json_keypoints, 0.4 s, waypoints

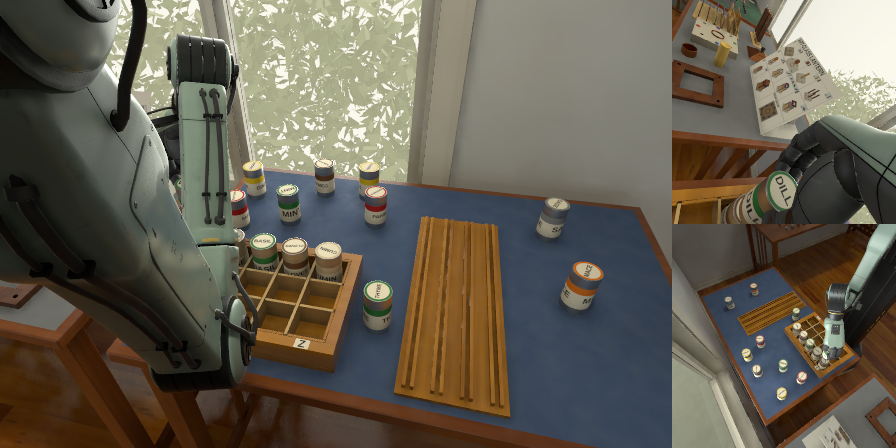R 446 303 218, 2 0 -100, 43 90 1, 42, tips 20 25 148, 31 86 150, 8 86 150, -14 51 67. Base. Camera -22 -220 622, 71 35 -61, 43 -90 -3
{"arm": {"points": [443.6, 302.1, 337.8, 432.5, 274.6, 217.5, 458.8, 330.6, 218.1], "thumb": [19.7, 24.8, 148.5], "index": [30.7, 85.9, 149.9], "middle": [8.4, 85.8, 149.6], "ring": [-13.8, 51.1, 67.5]}, "base": [0.0, 0.0, 0.000]}

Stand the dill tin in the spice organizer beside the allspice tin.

{"arm": {"points": [390.9, 298.5, 291.1, 383.9, 276.1, 171.1, 397.8, 321.3, 171.1], "thumb": [20.4, 35.0, 146.8], "index": [30.0, 81.1, 149.3], "middle": [8.3, 80.8, 148.0], "ring": [-13.8, 50.7, 68.2]}, "base": [0.1, 0.0, 0.000]}
